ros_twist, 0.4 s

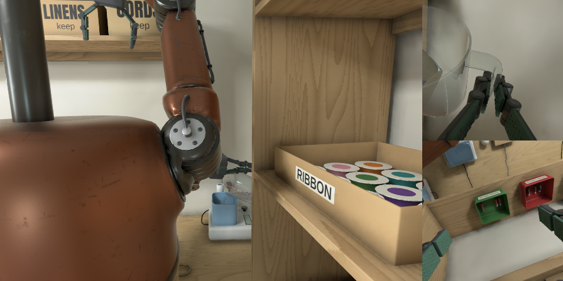R 548 6 820, 29 17 -94, -3 98 17, 138. L 592 -509 335, 23 -96 -17, -17 -21 96, 8. Camera -434 -209 634, 98 -13 -17, -14 -99 -2

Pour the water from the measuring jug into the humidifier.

right_twist: {linear: {x: 0.000, y: 0.000, z: 0.000}, angular: {x: 0.00, y: 0.00, z: 0.00}}
right_gripper: {position: 0.138}
left_twist: {linear: {x: 0.029, y: 0.020, z: 0.018}, angular: {x: -0.17, y: 0.13, z: 0.11}}
left_gripper: {position: 0.000}
